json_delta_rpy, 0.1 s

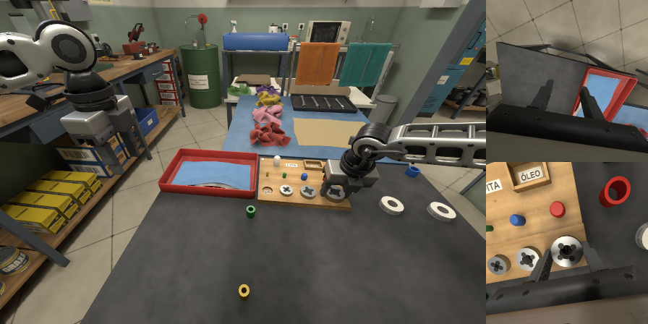R 485 -267 32, 21 -2 -98, -11 -99 0, 55. L 437 253 192, 0 -1 -100, 99 -10 0, 50. Base. Head 0 39. Camera 126 0 438, 78 0 -63, 0 -100 0

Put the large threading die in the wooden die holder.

{"right": {"position": {"x": -0.3, "y": -0.1, "z": -1.0}, "grip": 0.63}}
